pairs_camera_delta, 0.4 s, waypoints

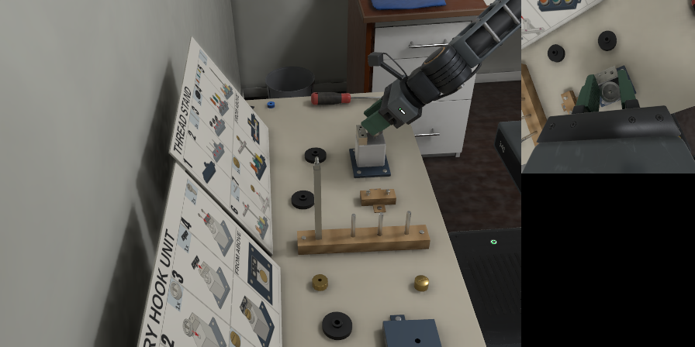R 237 -112 1200, -63 47 63, 28 -62 74, 31. Base. Camera 807, -8 -77 -63

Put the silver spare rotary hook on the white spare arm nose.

position x=+1 y=+5 z=+4 grip=-31
